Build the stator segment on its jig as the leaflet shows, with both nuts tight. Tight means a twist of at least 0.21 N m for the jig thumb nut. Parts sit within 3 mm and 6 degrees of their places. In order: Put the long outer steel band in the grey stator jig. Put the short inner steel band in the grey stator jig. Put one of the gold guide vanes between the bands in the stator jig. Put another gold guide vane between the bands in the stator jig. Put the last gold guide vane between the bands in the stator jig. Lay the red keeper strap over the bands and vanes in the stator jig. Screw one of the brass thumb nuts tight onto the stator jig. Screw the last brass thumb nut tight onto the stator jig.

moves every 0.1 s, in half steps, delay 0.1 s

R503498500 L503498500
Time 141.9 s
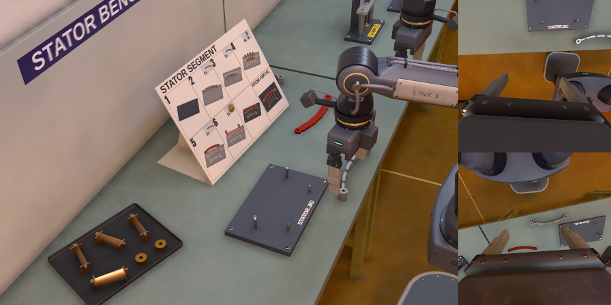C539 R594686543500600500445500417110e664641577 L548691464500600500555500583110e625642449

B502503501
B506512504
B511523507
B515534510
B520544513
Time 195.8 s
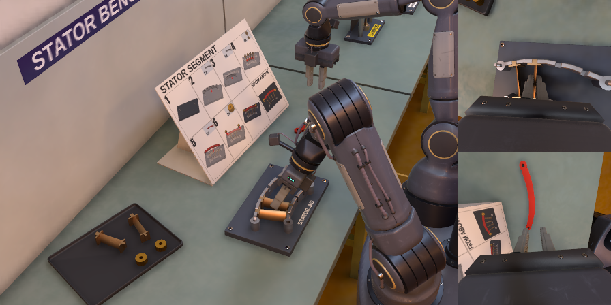C539 R548725595500600500586500449024e615645561 L514753505452587489535531588011e541647455

hold
hold
hold
L502478499
L499454498
L487432495
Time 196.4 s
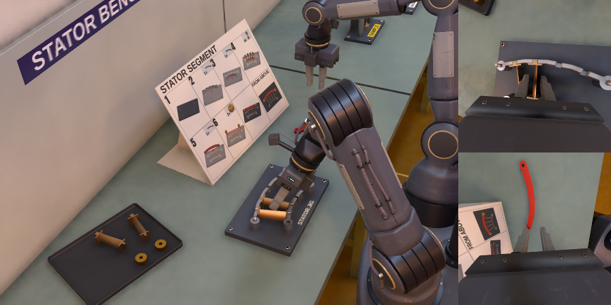C539 R548725595500600500586500449024e615645561 L514750505452587489535531588023e542646452

L467422492
L440440484500502500500
L414466480
L399484476500502500500
L397494476
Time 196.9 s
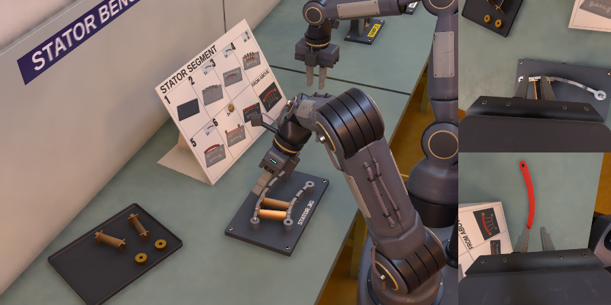C539 R548725595500600500586500449024e615645561 L499736502452587489536531588023e541645442

L397498476498502501500
L399500476
L400498478501502502500
L399498476501504502500
L399498476e458526496
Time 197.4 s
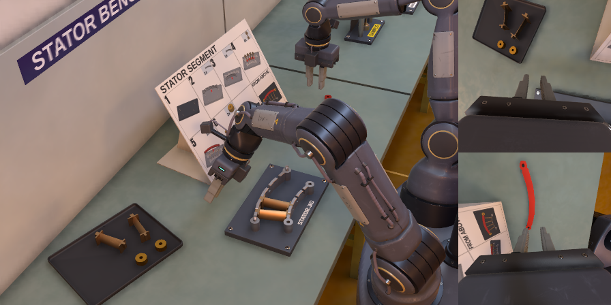C539 R548725595500600500586500449024e616645561 L470735495452587490538531587023e533649441

L398498477501502502500
L397498476501502502500
L400498478
L398498477501502502500
L398500477501504502500
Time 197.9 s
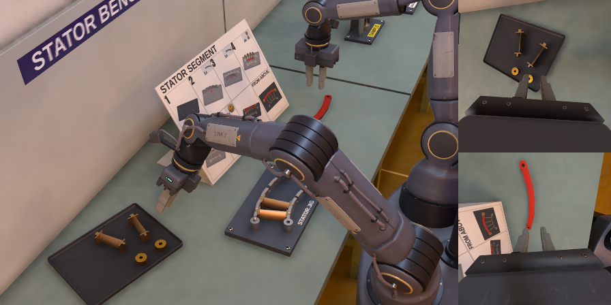C539 R548725595500600500586500449024e616645561 L442735489452587491540531587023e521658441

L400502478
L402508479
L418524482500502500500
L441540486
L470542492
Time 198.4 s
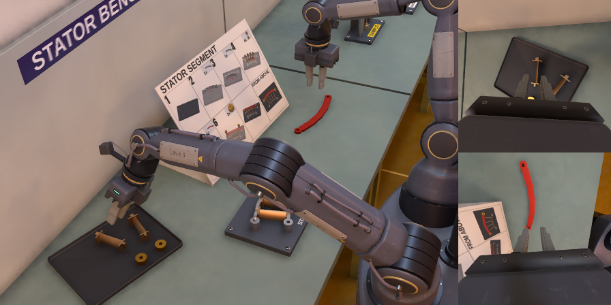C539 R548725595500600500586500449024e616645561 L419738483452587492541531586023e510669444

L492534499
L501518502
L503504500
hold
hold
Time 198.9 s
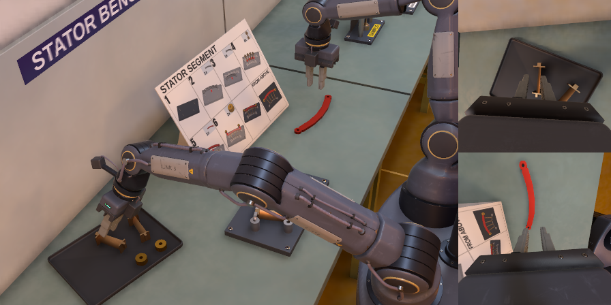C539 R548725595500600500586500449024e616645561 L415746483451587492542531586023e506674445

hold
hold
L504498499
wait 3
L502514499
L502530499
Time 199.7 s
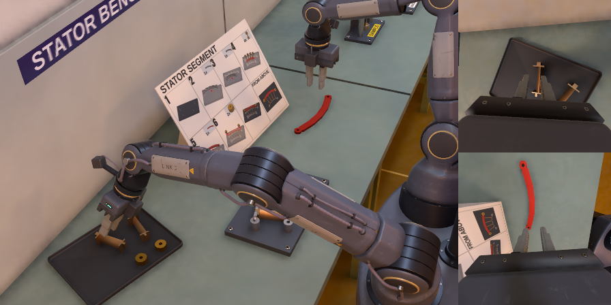C539 R548725595500600500586500449024e616645561 L415746483451587492541531586023e506674445

L502538499
L502536499
L502528499
L503520498
L502510499
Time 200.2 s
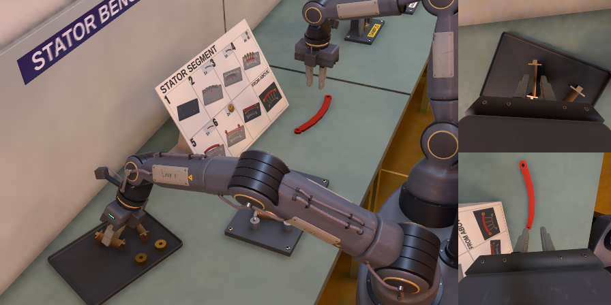C539 R548725595500600500586500449024e616645561 L415754483451587492542531586023e505677446

L502502499
hold
L502496499501502502476
hold
L502498499500500500500
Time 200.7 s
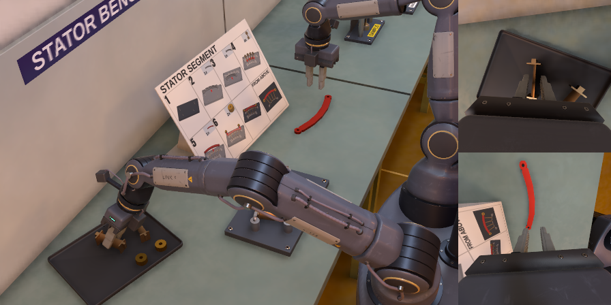C539 R548725595500600500586500449024e616645561 L415756483451587493542531585023e505677446

hold
hold
hold
hold
hold
L502478499
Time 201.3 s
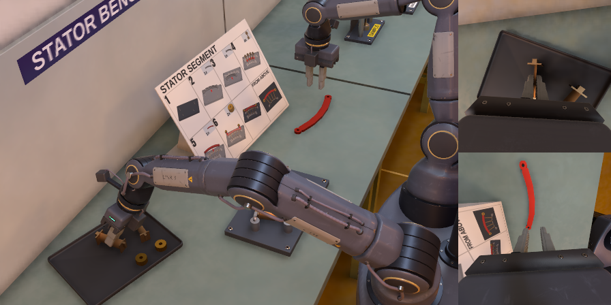C539 R548725595500600500586500449024e616645561 L415756483451587492542531585004e505677446

L504454499
L513424501
L526410506e524464485
L558424515500502500500
L584450521
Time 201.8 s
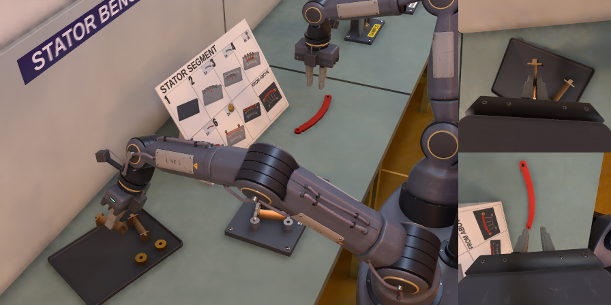C539 R548725595500600500586500449024e616645561 L421738484451587493542531585004e511668443

L596470527500502500500
L601484528500502500500
L606494528500504500500
L607500529
L604500529499502498500
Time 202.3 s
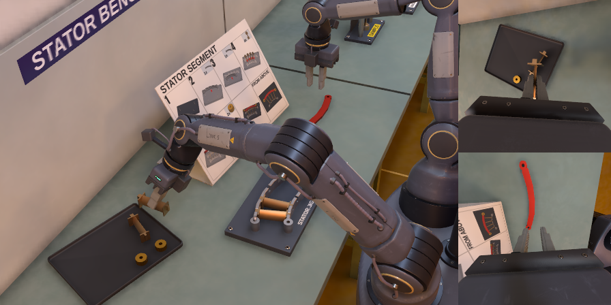C539 R548725595500600500586500449024e616645561 L448734493450586494544531584004e525654441

L604500529499502498500
L607500529
L606498528500502500500
L606498528
L603500527500504497500
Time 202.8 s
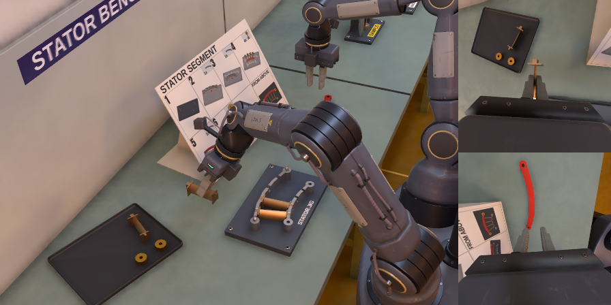C539 R548725595500600500586500449024e616645561 L476734501450586495546531583004e536648441

L604500529
L603500527500502500500
L603498527500502500500
L600500527500502500500
L597508526500502500500
